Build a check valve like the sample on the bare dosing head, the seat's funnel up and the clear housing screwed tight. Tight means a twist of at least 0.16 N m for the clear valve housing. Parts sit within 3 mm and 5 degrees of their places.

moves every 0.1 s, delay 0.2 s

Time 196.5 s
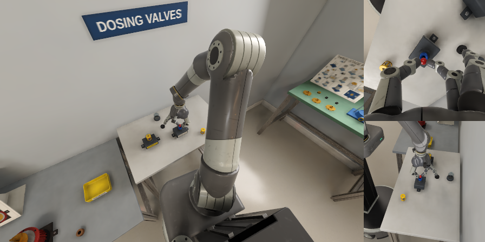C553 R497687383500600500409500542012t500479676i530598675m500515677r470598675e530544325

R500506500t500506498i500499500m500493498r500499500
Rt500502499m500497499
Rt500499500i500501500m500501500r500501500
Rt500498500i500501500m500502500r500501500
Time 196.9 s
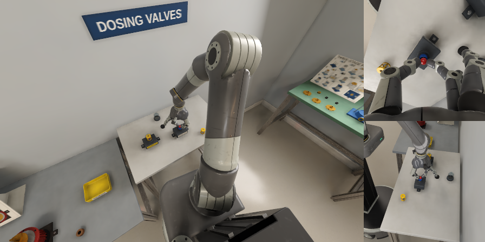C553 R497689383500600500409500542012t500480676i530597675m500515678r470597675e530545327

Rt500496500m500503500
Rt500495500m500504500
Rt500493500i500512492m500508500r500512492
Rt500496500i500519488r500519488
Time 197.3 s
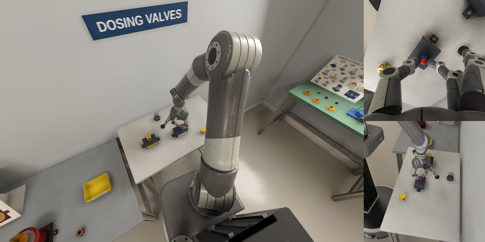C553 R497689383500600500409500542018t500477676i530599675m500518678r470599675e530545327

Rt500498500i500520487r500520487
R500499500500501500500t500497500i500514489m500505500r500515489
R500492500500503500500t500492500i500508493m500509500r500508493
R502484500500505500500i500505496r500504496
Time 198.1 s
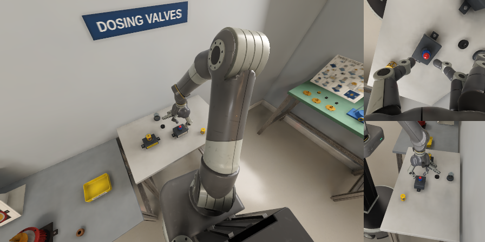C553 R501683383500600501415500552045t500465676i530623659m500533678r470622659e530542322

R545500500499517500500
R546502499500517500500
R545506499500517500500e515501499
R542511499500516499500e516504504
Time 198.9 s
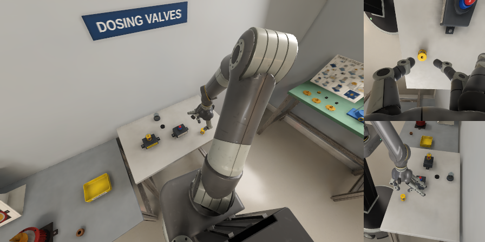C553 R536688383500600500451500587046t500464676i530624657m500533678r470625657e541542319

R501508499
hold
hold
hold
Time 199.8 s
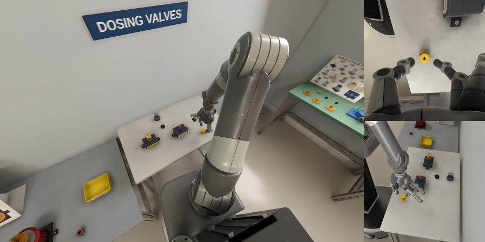C553 R539696382500600500458500591046t500464676i530624657m500533678r470625657e543545325

R500507499
hold
hold
hold
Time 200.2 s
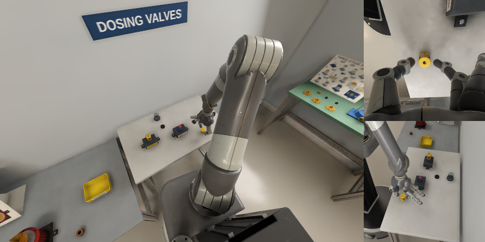C553 R539700382500600500458500591046t500464676i530624657m500533678r470625657e543548329

hold
R499500500t500501500m500498500
R498500500t500504499i500496503m500493499r500496503
Rt500505500i500501500m500495500r500501500
Rm500496500r500501499
Rt500504501m500496501
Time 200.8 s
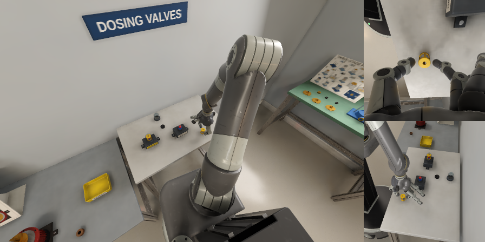C553 R538700382500600500458500591040t500466675i530622659m500530678r470622659e543548329

Rt500504500m500496500
Rt500505500m500495500
Rt500505500m500495500
Rt500505500m500495500
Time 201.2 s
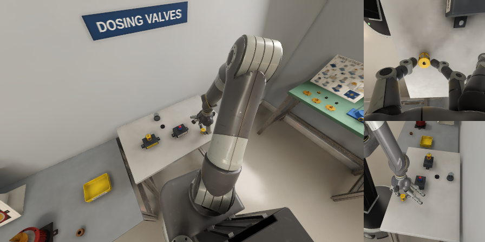C553 R538700382500600500458500591031t500471676i530624657m500525678r470624657e543548329

Rt500502500i500500501m500496499r500500501
Rt500504498i500495504m500492497r500495504
Rt500507497i500493506m500488495r500493506
Ri500489509r500490509
R500499500t500509497i500493505m500488496r500493505
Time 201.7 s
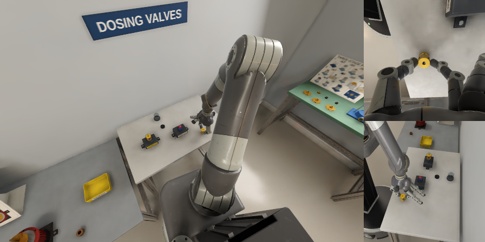C553 R538700382500600500458500591027t500473676i530624657m500523678r470624657e543548328

R500492500500498500500i500495503r500495504
R499482500500495500500i500498501r500494504
R494472499500491500500t500508498i500501499r500493504
R488466499500487500500
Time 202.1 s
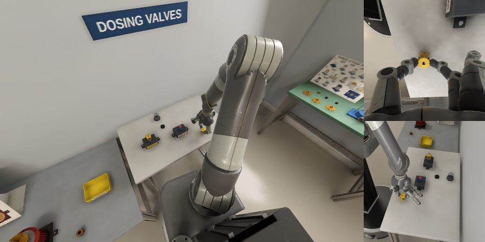C553 R538699382500600500457500590026t500473676i530607671m500522678r470612668e543547327

R478468501500484500500i500504497r500495503
R468473501499483500500r500494503
R461480501499483500500
R458486501500483500500
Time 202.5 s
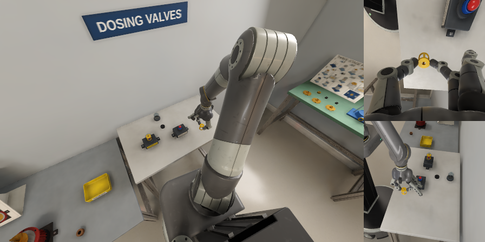C553 R533685382500600501441500580026t500473676i530603673m500522678r470604672e540541318

R457491501500483500500r500496502
R457495501500484500500
R459498501500485501500
R464499500499486501500
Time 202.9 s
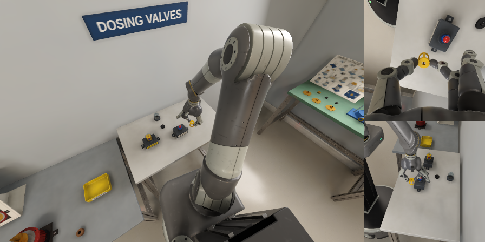C553 R515678383501600501421500562026t500473676i530602674m500522678r470599675e535539316

R474499500499490501500
R484500500500494500500
R493500500501497500500
R498500500
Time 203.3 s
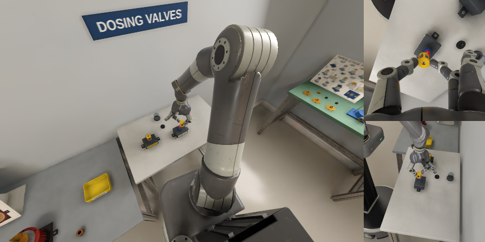C553 R499678382500600500410500545026t500473676i530602674m500522678r470597676e531540319

R500500500500500501500
hold
hold
R499506500
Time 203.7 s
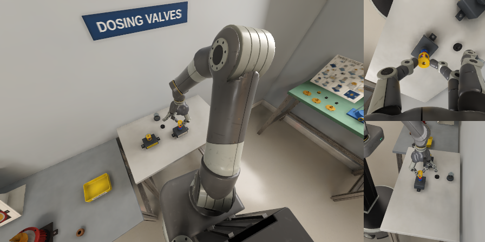C553 R497678383500600500409500542026t500473676i530602674m500522678r470597676e530540319

R499514500
R499517500
R499516500
R500512500
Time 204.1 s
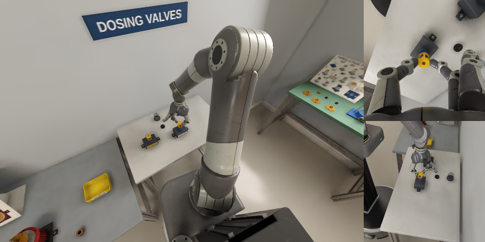C553 R497681383500600500409500542026t500473676i530602674m500522678r470597676e530542321

R501509500t500506498i500505497m500491497r500499500
R500505500t500502499i500502499m500497499e503503504
Rt500499500i500501500m500501500r500501500
Rt500498500m500502500r500501500
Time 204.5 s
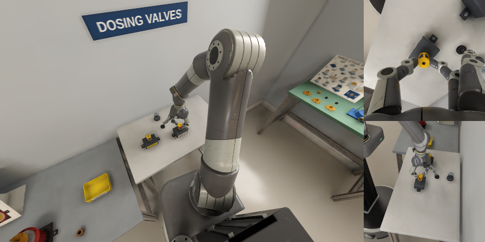C553 R497686383500600500409500542026t500473676i530602674m500523678r470596676e530544325

R500500500t500497500m500503500
Rt500496500i500498501m500504500
Rt500494500i500511493m500506500r500513492
Rt500496500i500514491m500505500r500520487
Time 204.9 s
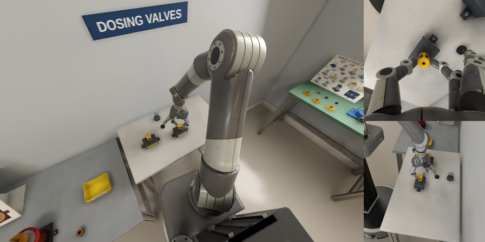C553 R497687383500600500409500542032t500470676i530602674m500525678r470597676e531544325

Rt500498500i500512492m500504500r500520487
R500498500t500497500i500507495m500505500r500514490
R500491500500498500500t500494500i500505496m500507500r500510493
R498484501500495500500i500505496r500506495
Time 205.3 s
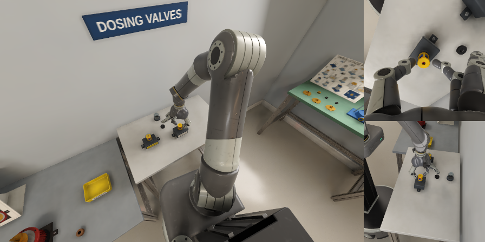C553 R497687383500600500409500542042t500466676i530614666m500531678r470616664e531544325

R488481508500491500500i500505496
R477484516500487500500i500505496r500502498
R468491522499484499500i500505495
R463497525500483499500i500505495
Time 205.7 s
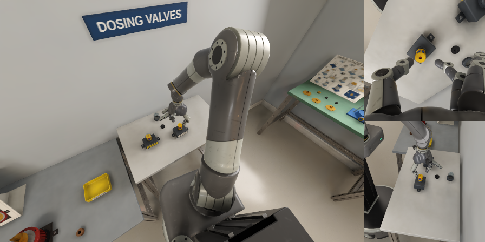C553 R493680385499600501405499532053t500461676i530619662m500537678r470623658e531543323

R461499526500483500500
R460500527500483500500i500503497
R461501527501483500500
R461502526501483501500i500503497
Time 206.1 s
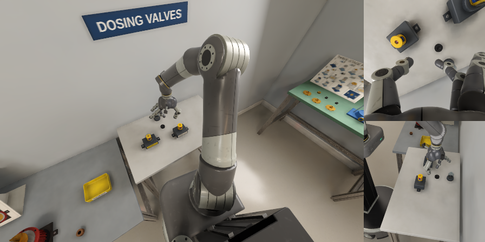C553 R477678396500600499400500506054t500460676i530620661m500537678r470624657e526549332

R461504526500483501500i500503497
R463509525501483500500i500503497
R469517522501484500500i500503497
R477522516501487501500i500504496
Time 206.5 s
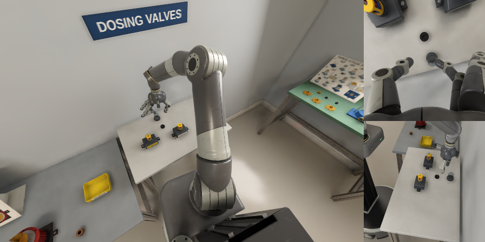C553 R459680408500600499402500479054t500460676i530617664m500537678r470624657e518560344

R487520509501491501500
R496515503501494501500i500506495
R499507500501497501500
R501502500501499500500
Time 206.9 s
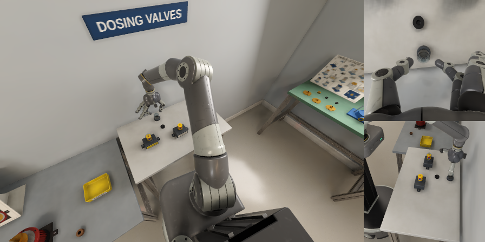C553 R450688414500600499407500462054t500460676i530615665m500537678r470624657e511571352

Ri500505496
Ri500505496
Ri500505496
Ri500504496
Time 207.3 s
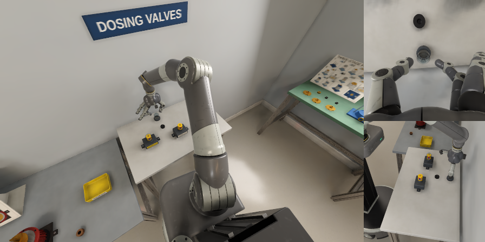C553 R450689414500600500408500460054t500460676i530619662m500537678r470624657e511572352

Ri500503497
hold
R500501500
R500506501
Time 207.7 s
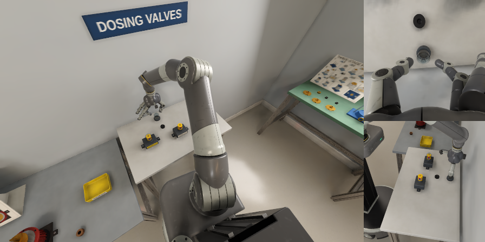C553 R450689414500600500408500460054t500460676i530624658m500537678r470624657e511572352

R501511502
R501514502
R501514501
R500513500
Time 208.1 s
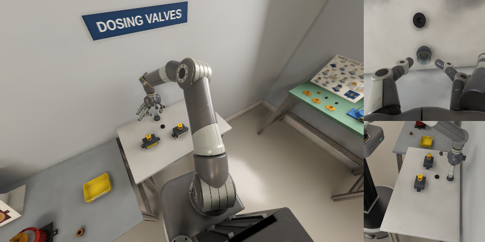C553 R451693415500600500408500461054t500460676i530624657m500537678r470624657e511574353

R500510500
hold
R501501500
hold
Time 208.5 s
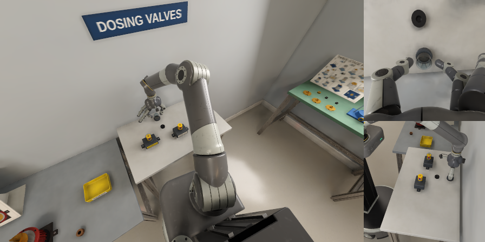C553 R450698415500600500408500460054t500460676i530624657m500537678r470624657e510577355

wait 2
Rt500505500m500495500
hold
Rt500505500m500495500
Rt500505500m500495500
